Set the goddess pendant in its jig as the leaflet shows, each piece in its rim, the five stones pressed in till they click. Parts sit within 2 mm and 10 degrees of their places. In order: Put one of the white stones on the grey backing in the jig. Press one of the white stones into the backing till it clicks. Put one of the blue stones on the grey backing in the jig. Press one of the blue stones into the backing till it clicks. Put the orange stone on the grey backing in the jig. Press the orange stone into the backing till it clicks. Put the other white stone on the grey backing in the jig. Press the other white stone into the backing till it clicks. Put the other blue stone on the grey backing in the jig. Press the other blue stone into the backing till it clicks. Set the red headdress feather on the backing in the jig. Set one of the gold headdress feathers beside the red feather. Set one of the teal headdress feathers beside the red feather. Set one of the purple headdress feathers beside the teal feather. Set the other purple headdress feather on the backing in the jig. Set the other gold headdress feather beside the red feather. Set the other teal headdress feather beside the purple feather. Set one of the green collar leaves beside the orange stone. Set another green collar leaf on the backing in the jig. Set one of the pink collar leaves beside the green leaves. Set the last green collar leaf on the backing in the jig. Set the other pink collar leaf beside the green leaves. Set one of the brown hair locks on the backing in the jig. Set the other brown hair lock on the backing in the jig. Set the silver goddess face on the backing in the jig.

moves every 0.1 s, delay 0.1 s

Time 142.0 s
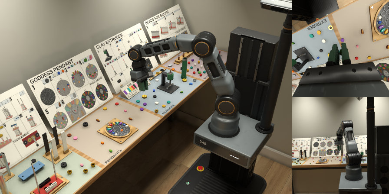C534 R492740616517597481427500431011e562668604

R481504449500495500500
R480510449499494500500
R481516450499494500500
R481523450500494500500
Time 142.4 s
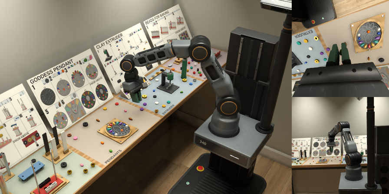C534 R485744594519597482433500426011e556671597

R481530450500494500500
R482534454499495501500
R485533462499496501500
R490529473
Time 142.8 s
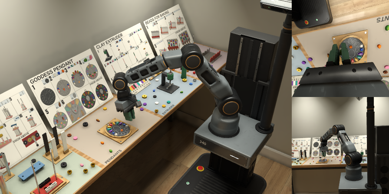C534 R478757574521597484439500421011e546679590

R493523484500498500500
R497515493
R499509498
R500504500
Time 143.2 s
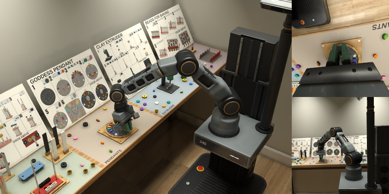C534 R476765569521597485441500420011e542682587

hold
hold
R500500501
hold
hold
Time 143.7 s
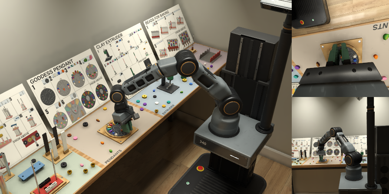C534 R476765570521597484441500420011e542682587

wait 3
R500503500500501501500
R500506500
R500507500
R500506500
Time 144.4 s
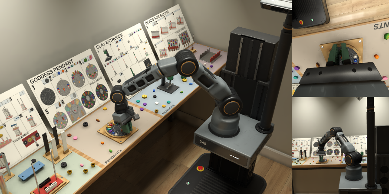C534 R476767570520597484440499420011e542683587

R500504500
R500503500499500500503
hold
R500500500500500500500
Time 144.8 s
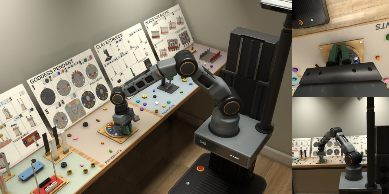C534 R476768570520597483440499420011e541683588

hold
hold
hold
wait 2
R500495500
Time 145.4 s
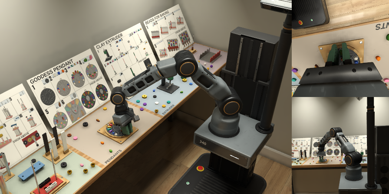C534 R476768570520597484440499420014e542683587

R500490500
R502484501501501500500
R504481502500502499514
R512484507499507499500
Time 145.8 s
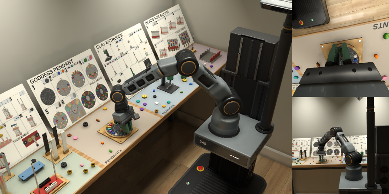C534 R477763570520597484439499421014e544680588

R522492514499513499500
R533497522499520499500
R540499529499526499500
R543499533498528498500
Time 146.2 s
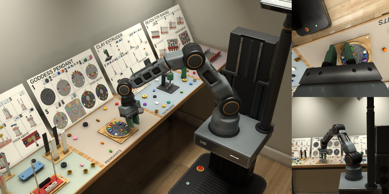C534 R487760577517596478422499437028e556671593

R543499536498529498500
R541499538498530499500
R539499539498529499500
R538499541498529499500
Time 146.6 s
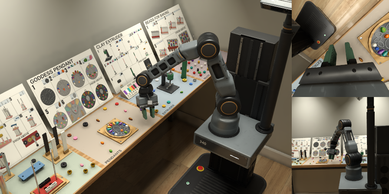C534 R505760593507595469403499476028e572664599

R537500544498530499500
R535500546498530500500
R533500547498529500500
R531499549498529500500
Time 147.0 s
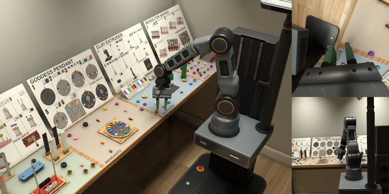C534 R520760612492594466402499520028e585661600

R529499551498530500500
R528500553499530501500
R527500555499529501500
R526499556499529501500
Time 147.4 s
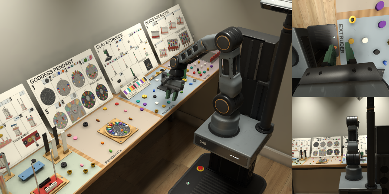C534 R533759634476592469420499560028e590660602

R524500557499529501500
R521502553499526501500
R517506547499523501500
R512511534500516501500
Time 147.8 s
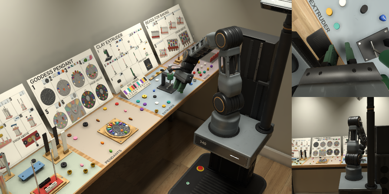C534 R542760657463591479451500587028e590662610

R507514522501510500500
R502513511501505500500
R500509504
R500505501
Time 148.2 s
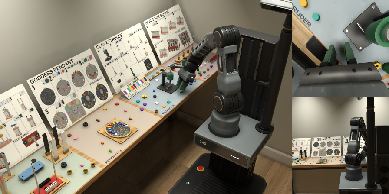C534 R545765665460590484463500593028e588663616

R500503501
R500502500
hold
hold
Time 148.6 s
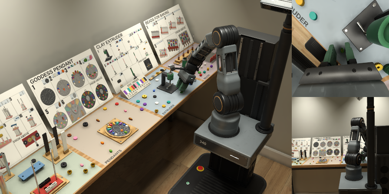C534 R545766665460590485463500593028e588663616

hold
R499504501500500500492
R498508501500501499500
R499509501
R500508500
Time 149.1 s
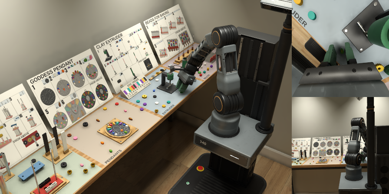C534 R545769666461591485464500593023e587664618

R500505500
R500503500
hold
hold
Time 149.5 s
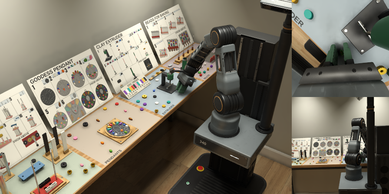C534 R545771666461591485464500593020e587664619

R500500500500500500490
hold
hold
hold
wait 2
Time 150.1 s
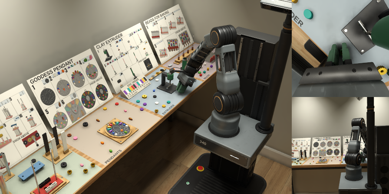C534 R545771666461591485464500593011e587664619

hold
hold
R500495500
R500489500
R500479500
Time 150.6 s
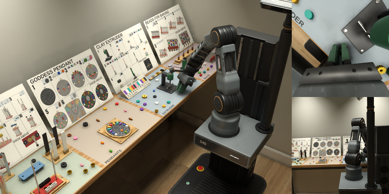C534 R545768666461591485464500593011e587664618

R500471500
R499468499
R497471497
R491480490500498501500
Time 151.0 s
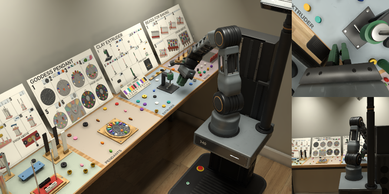C534 R544756665461591485464500593011e591661609

R484490481500495501500
R475496470500492500500
R467499461500491500500
R462500455500490500500
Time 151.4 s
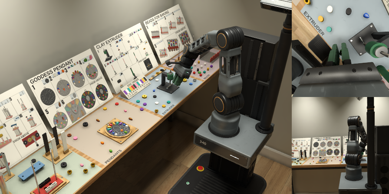C534 R534753653462591482455499589011e591660603

R460500452499488500500
R459499451499488500500
R459499451499489501500
R459500451499489501500
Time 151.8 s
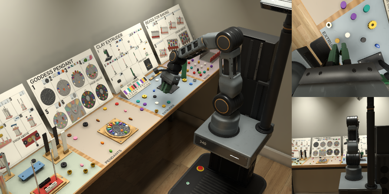C534 R517753632466591475440500580011e589660601

R459500452499488501500
R458500451500488501500
R458499451500488501500
R459499452499489501500
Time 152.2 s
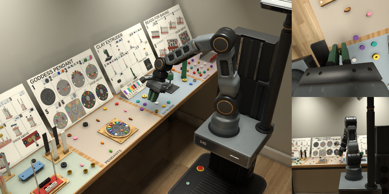C534 R500753611471591470427500569011e581662600

R459500452499489501500
R459500451499488500500
R459500451499488500500
R459502451499489501500
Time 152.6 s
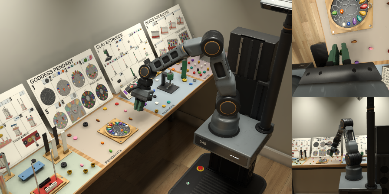C534 R483753590477591464417500555011e567665598

R460506453500489501500
R463511457500490501500
R468517463499491501500
R477520474499494501500
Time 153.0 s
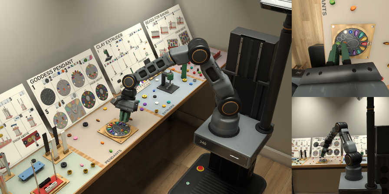C534 R468757571482590461409500542011e552673593

R486520484500496500500
R493515494
R498510499
R499505500499500501500
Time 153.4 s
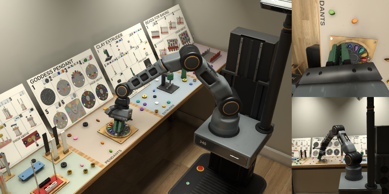C534 R464763567484591461408500539011e547678591

hold
R500500500
hold
hold
hold
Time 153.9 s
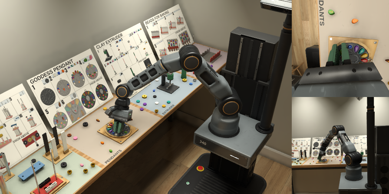C534 R464764567483590460408500539011e547678591

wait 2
R501504500
R501507500501500499500
R501508500
R500506500
R500504500
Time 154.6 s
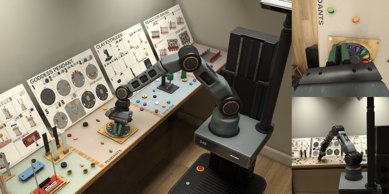C534 R465767567484591461408500539011e546679591

R500502500500500500503
R500501500
hold
hold
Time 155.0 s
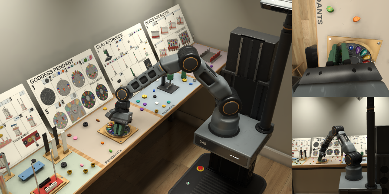C534 R465767567484591461408500539014e545679591

hold
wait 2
R500495500
R500490500
R500483502
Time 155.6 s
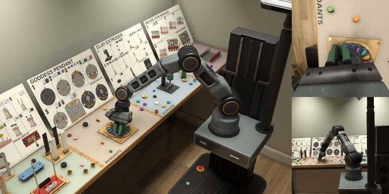C534 R465765567484591461408500539014e546678591

R500480506500501501520
R501485517500504500500
R502492529500506500500
R502498545499509500500
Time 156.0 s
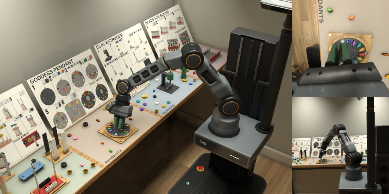C534 R465759574482591462410500543014e549676594

R503499557499511500500
R504500564500513500500
R504501565500513500500
R503503560500512500500
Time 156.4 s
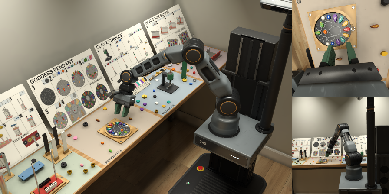C534 R466759600475590465419500559034e552675603

R503506553501510500500
R502511537501507500500
R501515522500505500500
R500513510
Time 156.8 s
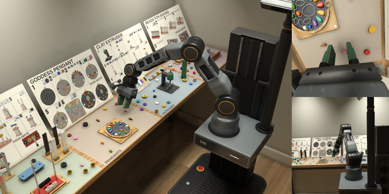C534 R467763617471590468426500568034e551677610

R500509503
R500505500
R500503499
R500502499
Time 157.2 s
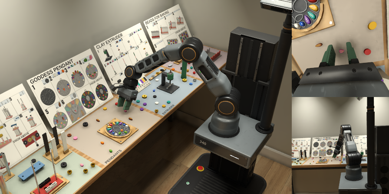C534 R467766618471590468427500568034e550678610

hold
hold
hold
R500504500501500500492
R500507500
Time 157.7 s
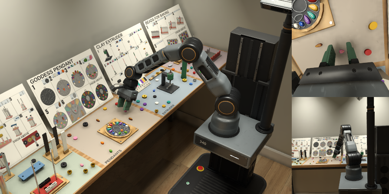C534 R467767618471590469427500568034e550678610

R500508499
R500507499
R500505500
R500503500
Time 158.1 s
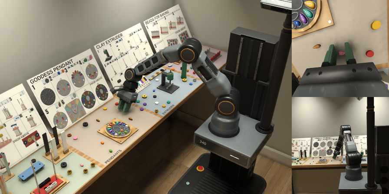C534 R467770617471590469427500568026e548679611

hold
R500500500
R500500500500499500490
hold
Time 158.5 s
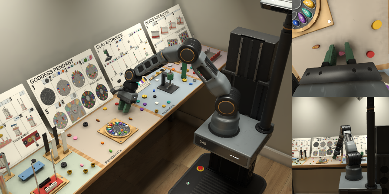C534 R467770617471590469426500568026e548679611

hold
hold
hold
hold
hold
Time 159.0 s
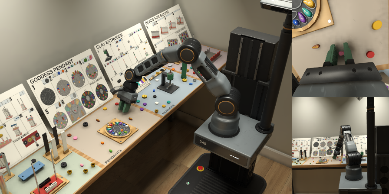C534 R467770617471590469426500568018e548679611

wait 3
R500495500
R500489500500500499500
R500480497500497499500
R500475493500491500500
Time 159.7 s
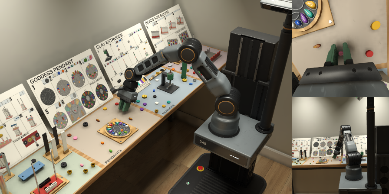C534 R467767617472591469426500567017e550678610

R502478486500482500500
R503486480500475500500
R504493475499468500500
R505498473499464500500
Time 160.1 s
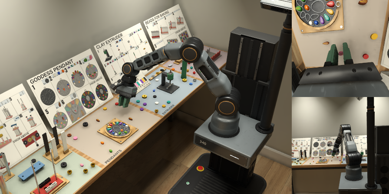C534 R468759611482591462409500542017e549677608

R505500473500462499500
R505500473500461499500
R505500475499462500500
R505500475499462500500
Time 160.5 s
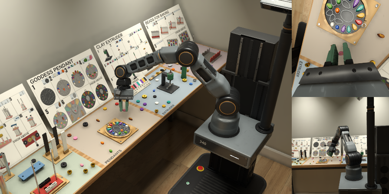C534 R470759598508591458402500480017e543682604

R505501475500462500500
R505501476500462500500
R504500478500462500500
R503500478500462500500
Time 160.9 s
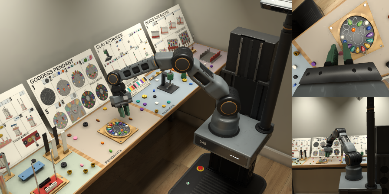C534 R472759588527591468424500435017e538687598

R503500478499462499500
R503500479499462499500
R502500479500462500500
R501500479500463500500
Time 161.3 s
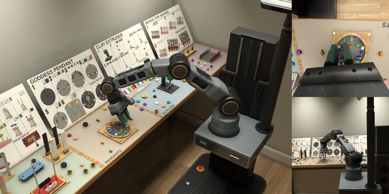C534 R474759578541591491479500402017e534691589

R500501481500466500500
R500503485500471500500
R500508489500479500500
R499511494500488500500
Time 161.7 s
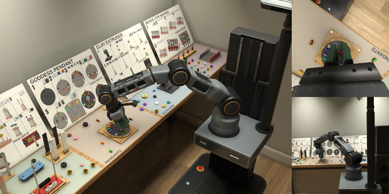C534 R474760572542591508519500402017e533693582

R499511497500494500500
R500508499
hold
hold
